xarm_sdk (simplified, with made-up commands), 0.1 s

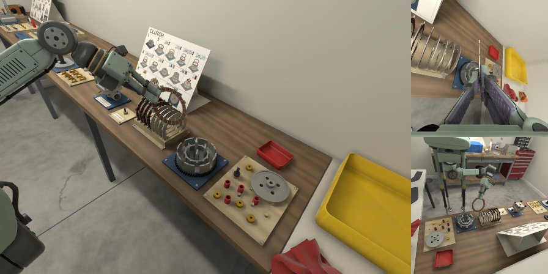R 615 237 235, 68 -39 -62, 22 -70 68, 2. Base. Camera 378 -246 547, 52 54 -66, 76 -64 8
arm.set_servo_cartesian([615.1, 237.1, 234.6, 132.4, -22.8, 40.4])
arm.set_gripper_position(16)
base.move(0.0, 0.0, 0.0)

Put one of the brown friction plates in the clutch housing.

arm.set_servo_cartesian([628.7, 188.4, 194.5, 115.9, -12.1, 48.3])
arm.set_gripper_position(1)
base.move(0.1, 0.0, 0.0)
